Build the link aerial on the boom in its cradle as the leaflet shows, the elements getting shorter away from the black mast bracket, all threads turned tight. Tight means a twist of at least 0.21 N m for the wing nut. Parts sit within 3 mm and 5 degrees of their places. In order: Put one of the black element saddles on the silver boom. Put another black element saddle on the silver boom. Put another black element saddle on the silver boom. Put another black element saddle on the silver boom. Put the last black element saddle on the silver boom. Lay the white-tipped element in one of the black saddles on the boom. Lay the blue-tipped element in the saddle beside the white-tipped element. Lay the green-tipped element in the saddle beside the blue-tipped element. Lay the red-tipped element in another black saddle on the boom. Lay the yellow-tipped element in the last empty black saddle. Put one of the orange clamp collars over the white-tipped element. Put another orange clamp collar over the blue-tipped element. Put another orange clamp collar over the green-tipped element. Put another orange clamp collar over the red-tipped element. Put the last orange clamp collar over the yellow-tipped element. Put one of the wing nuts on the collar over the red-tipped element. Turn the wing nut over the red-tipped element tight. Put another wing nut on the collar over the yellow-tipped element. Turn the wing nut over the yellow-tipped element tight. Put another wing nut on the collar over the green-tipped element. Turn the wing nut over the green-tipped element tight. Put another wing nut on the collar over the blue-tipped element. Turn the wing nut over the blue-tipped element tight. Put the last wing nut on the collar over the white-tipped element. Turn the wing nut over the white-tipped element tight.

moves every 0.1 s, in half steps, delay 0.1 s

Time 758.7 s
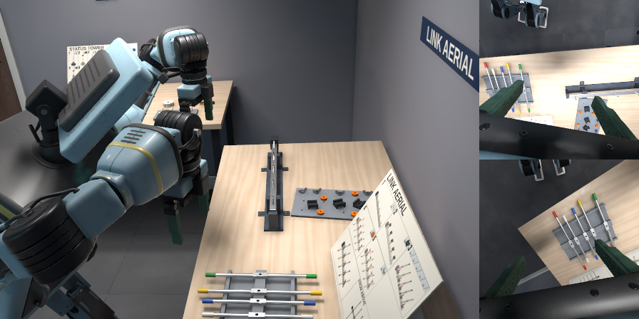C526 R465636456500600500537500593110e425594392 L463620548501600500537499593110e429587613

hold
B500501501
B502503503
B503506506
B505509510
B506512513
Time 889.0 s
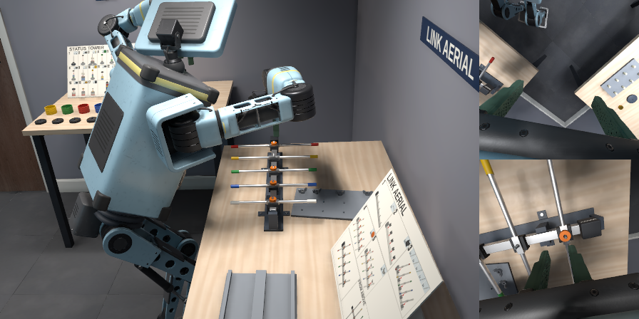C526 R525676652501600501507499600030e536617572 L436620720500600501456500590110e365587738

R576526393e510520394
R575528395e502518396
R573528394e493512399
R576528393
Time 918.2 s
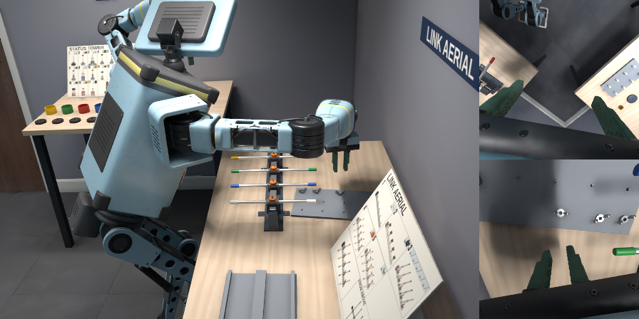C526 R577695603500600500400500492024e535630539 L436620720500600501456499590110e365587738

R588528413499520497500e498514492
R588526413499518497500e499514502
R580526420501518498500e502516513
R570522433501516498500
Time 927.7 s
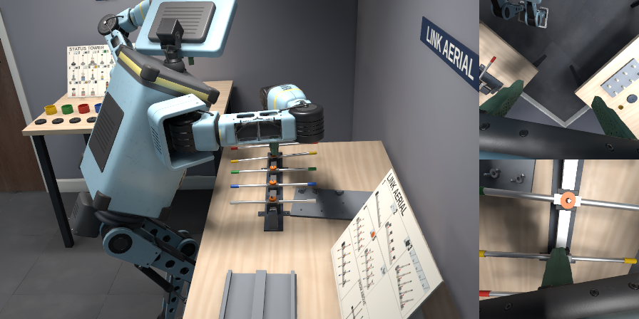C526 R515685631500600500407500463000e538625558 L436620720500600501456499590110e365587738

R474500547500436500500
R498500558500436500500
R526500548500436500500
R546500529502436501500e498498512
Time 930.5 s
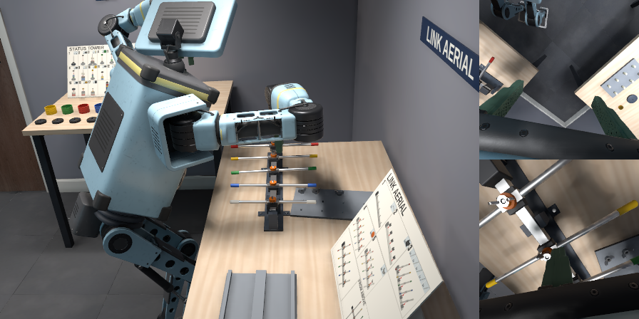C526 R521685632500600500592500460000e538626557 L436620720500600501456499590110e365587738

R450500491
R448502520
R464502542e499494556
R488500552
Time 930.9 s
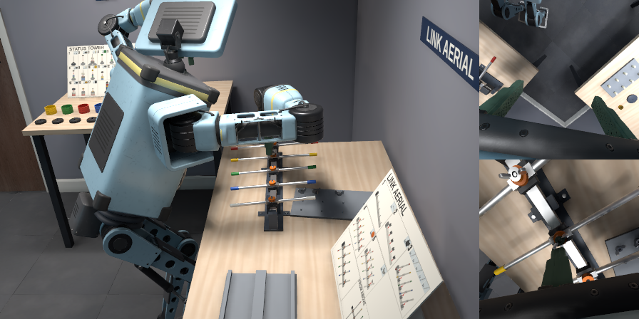C526 R511685634501600500592499460000e538626563 L436620720500600501456499590110e365587738

R518498546
R537496532
R532486517
R513474505500500500524
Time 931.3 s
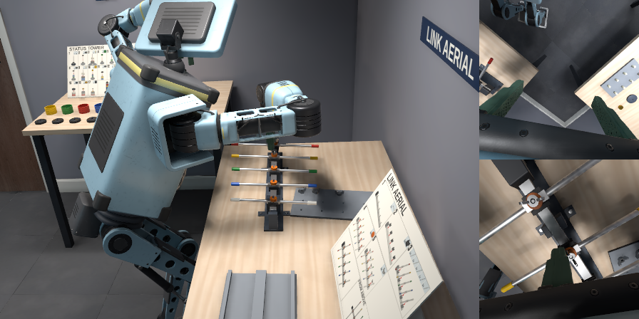C526 R516684641500600499592500460000e538625568 L436620720500600501456499590110e365587738

R503478486
R501494469
R502502471
R502502483
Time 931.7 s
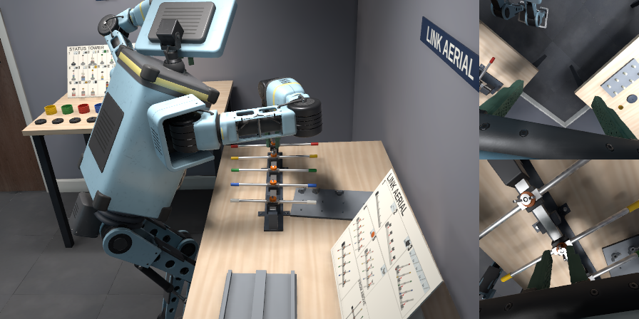C526 R517682637500600500592500460024e538624563 L436620720500600501456499590110e365587738

R501502494
hold
hold
hold
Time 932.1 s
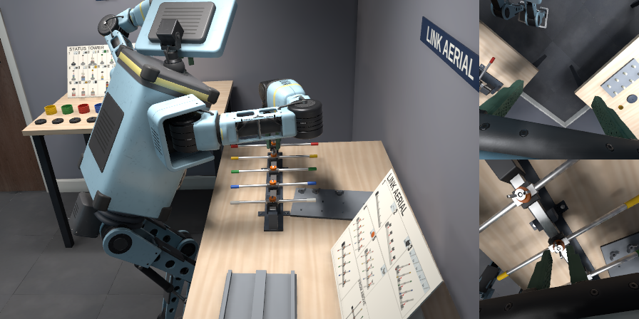C526 R517682636500600499592500460024e538624562 L436620720500600501456499590110e365587738

hold
hold
hold
hold
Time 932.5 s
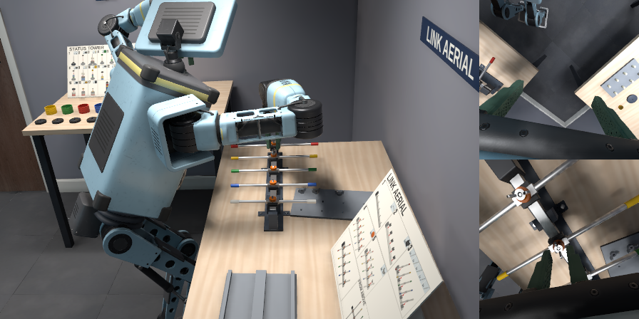C526 R517682636500600499592500460024e538624562 L436620720500600501456499590110e365587738

hold
hold
hold
R498512499
R498526499
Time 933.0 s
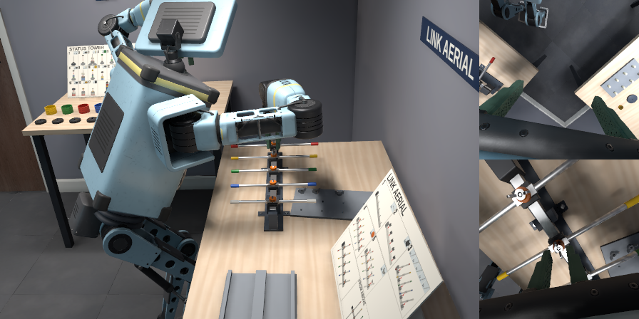C526 R517682636500600499592500460024e538625563 L436620720500600501456499590110e365587738

R498526499
R500518500
R500510500
hold
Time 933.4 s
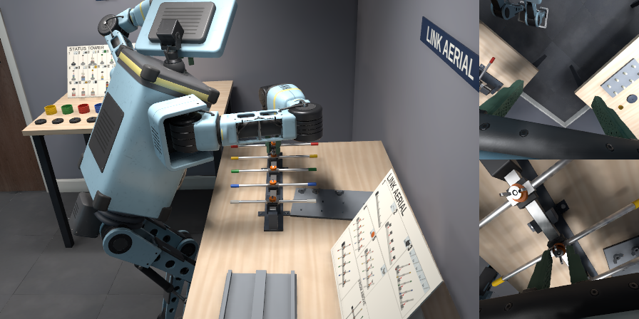C526 R517687636500600499592500460024e538627563 L436620720500600501456499590110e365587738

hold
R500500500500500500497
hold
R500500500500500500497
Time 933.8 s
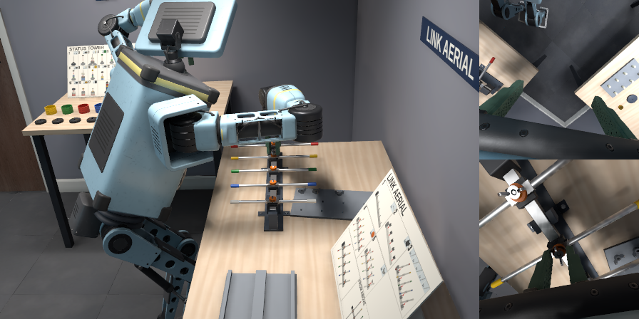C526 R517687636500600499592500460021e538627563 L436620720500600501456499590110e365587738

R500500500500500500497
R500500500500500500497
R500500500500500500497
R500500500500500500497
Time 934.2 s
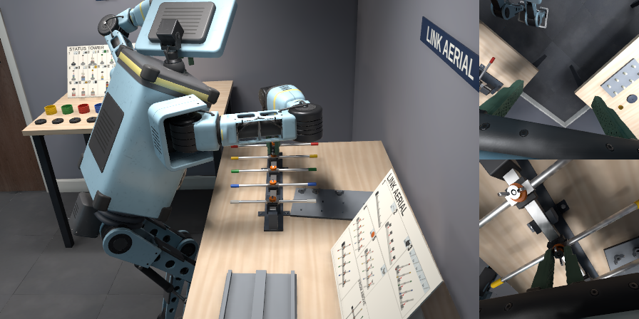C526 R517687636500600499592500460015e538627563 L436620720500600501456499590110e365587738

R500500500500500500497
hold
R500500500500500500497
R500500500500506500500e499492502
R500500500501540498500e499492502
R500500500501578498497
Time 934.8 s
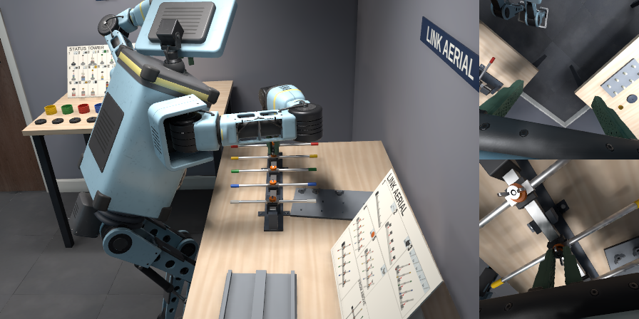C526 R517687636500600499589500455014e538626563 L436620720500600501456499590110e365587738

R500500500500594500500
R502500501500596500497
R502498501500596500500e500496500
R500498500500598500500
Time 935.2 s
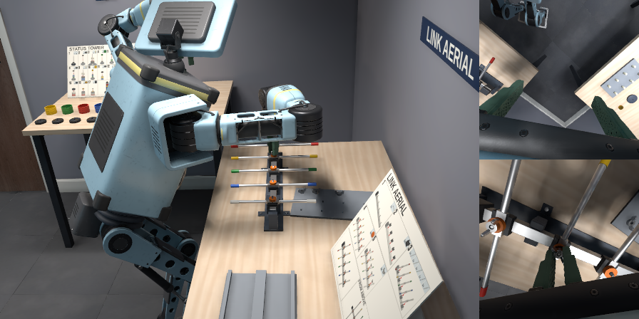C526 R517687636500600500540500408013e538627562 L436620720500600501456499590110e365587738

R500500500500598500497
R501500498500598500500
R501500498498598499500e501496498
R501500498498598499500
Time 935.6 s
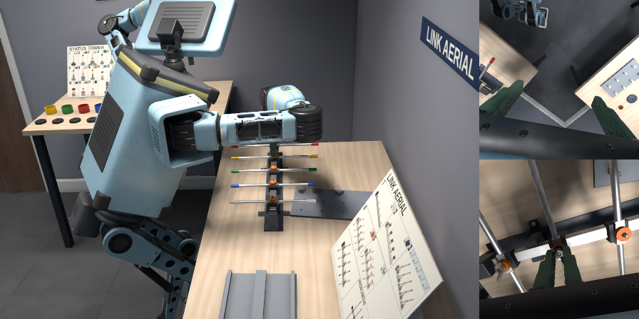C526 R517687636500600501468501405014e538627562 L436620720500600501456499590110e365587738

R500500500498598499500
R500500500498592499500
R498500499500560500500e500496500
R498500499500524500506
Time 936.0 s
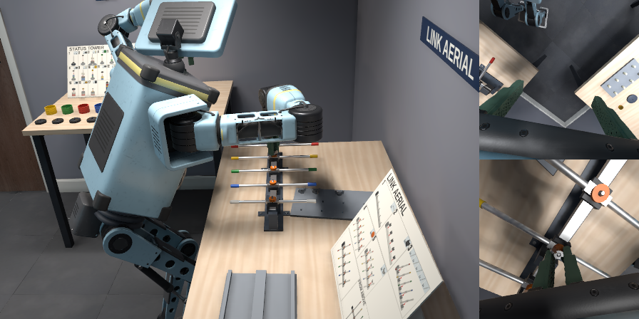C526 R517687636501600500417500444015e538627562 L436620720500600501456499590110e365587738

hold
hold
R501500498499504502506
hold
